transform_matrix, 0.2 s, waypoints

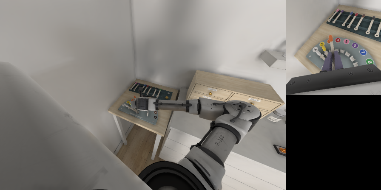R 598 349 888, 43 55 -71, 79 -61 0, 9. Camera 237 47 1419, 59 41 -70, 57 -82 0
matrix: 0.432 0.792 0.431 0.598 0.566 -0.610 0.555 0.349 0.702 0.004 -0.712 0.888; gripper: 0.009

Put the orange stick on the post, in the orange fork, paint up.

matrix: 0.415 0.810 0.415 0.588 0.578 -0.587 0.567 0.353 0.703 0.005 -0.711 0.882; gripper: 0.000
